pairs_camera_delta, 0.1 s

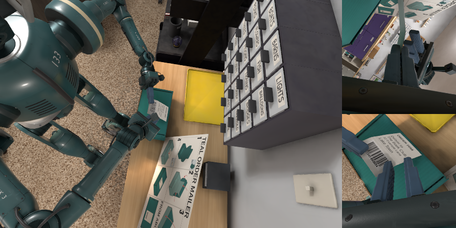R -71 16 773, 33 -31 89, 78 62 -8, 16. L -90 -58 820, 13 97 -21, 51 -25 -83, 0. Base. Camera 917, 10 -35 -93

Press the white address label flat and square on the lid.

R: position x=+1 y=-10 z=+6 rotation rx=+0.5 ry=-0.5 rz=-0.1 | L: position x=-19 y=-2 z=+1 rotation rx=-0.2 ry=+0.1 rz=+0.1 grip=+1
